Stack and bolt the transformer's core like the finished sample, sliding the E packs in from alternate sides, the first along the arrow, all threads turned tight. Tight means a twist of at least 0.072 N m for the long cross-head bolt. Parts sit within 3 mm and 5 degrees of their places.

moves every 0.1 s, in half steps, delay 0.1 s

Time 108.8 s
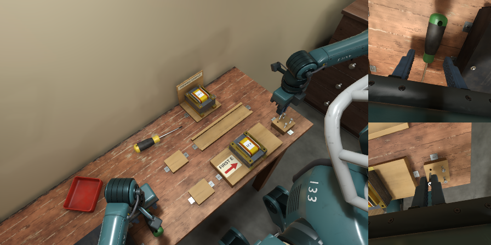C557 R566672370500600501579500561008e639612386 L452686289502600500421502439054e453626215

R424450462
R400450449
R394460446e377458498
R402474449500498502500
R430498463
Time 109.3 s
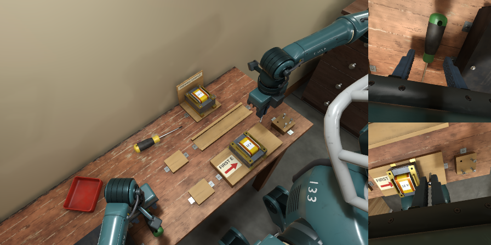C557 R541660358501600501579499561008e609602387 L452686289502600500421502439054e453626215

R459520479
R483536492
R496542499
R500528500
hold
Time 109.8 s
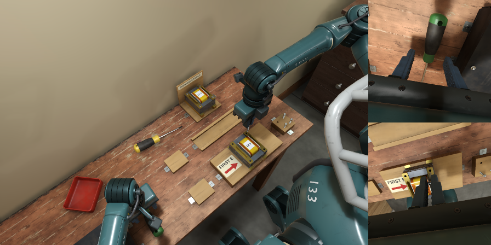C557 R535668355500600501579499561008e602606387 L452686289502600500421502439054e453626215

hold
hold
R500502502498500500500
R500506502
R498508502498500500500
R498510500
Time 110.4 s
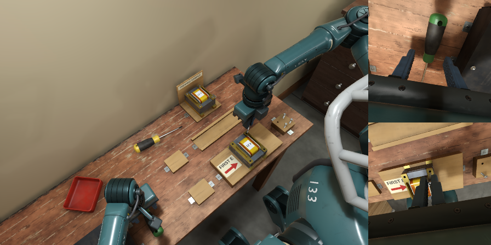C557 R535668355500600500579500561008e603607387 L452686289502600500421502439054e453626215

R500512500
R502512500
R500510500
R500510500
R500510500
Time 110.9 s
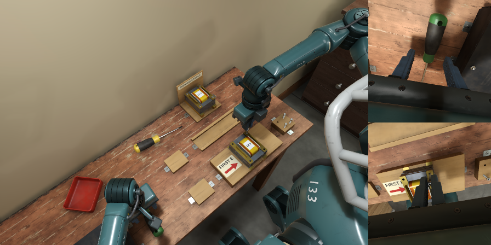C557 R535671355500600500579500561008e602608388 L452686289502600500421502439054e453626215

R500510500
R500510500
R500510498
R500510498
R500510500
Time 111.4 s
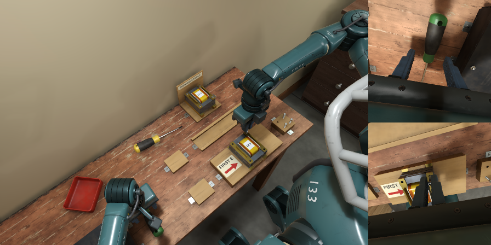C557 R535674355500600500579500561008e602610388 L452686289502600500421502439054e453626215

R500510500
R500510500
R500510500
R500510500e500498500
R500510500
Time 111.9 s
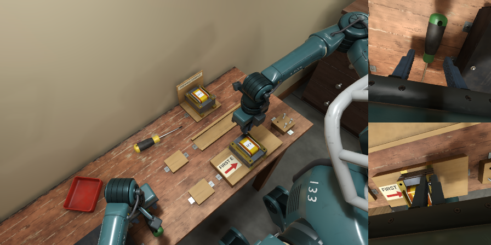C557 R535677355500600500579500561008e601611388 L452686289502600500421502439054e453626215

R500510500
R500510500
R500510500
R500508500
hold
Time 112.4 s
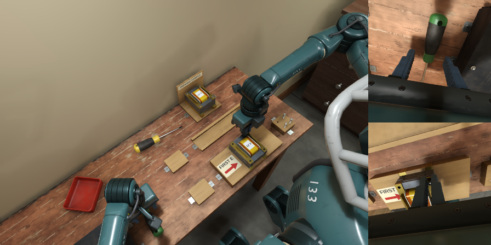C557 R535680355500600500579500561008e601612388 L452686289502600500421502439054e453626215

R500500500
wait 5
R500500500500500500510
R500500500500500502509
hold
hold
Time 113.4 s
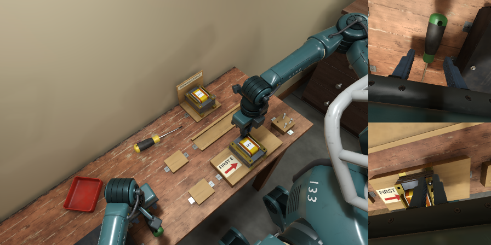C557 R535680355499600500579501561017e602612388 L452686289502600500421502439054e453626215

R504490501
R511472505
R531460518500500498505
R566458540
R596468556500502500500
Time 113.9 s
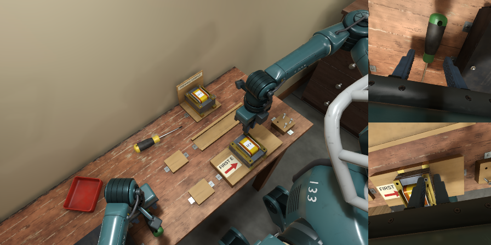C557 R540673358499600500579500561022e612609389 L452686289502600500421502439054e453626215

R612486564e638508493
R614508563502500500500e635520482
R605528559e620532474
R583542547
R548546528
